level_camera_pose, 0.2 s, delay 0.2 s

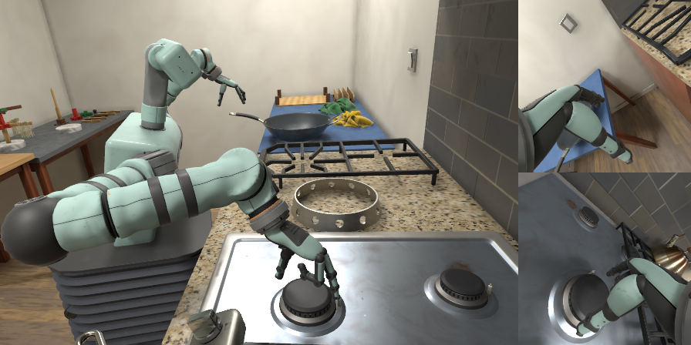R 48 383 448, 0 100 0, 84 0 -54, 61, tips 13 -11 103, 13 89 103, 6 36 63. L -132 266 1404, 0 100 0, -99 0 -16, 81, tips 13 10 103, 18 -89 104, 3 -90 105. Base. Camera 547, -3 38 92, 100 7 0
R512596362500600500584500446061t500500500i500500500m500500500 L467566601500600500401500484081t500500500i500500500m500500500 B500500500

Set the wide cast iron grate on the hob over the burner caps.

R512595362500600500584500446061m500500499
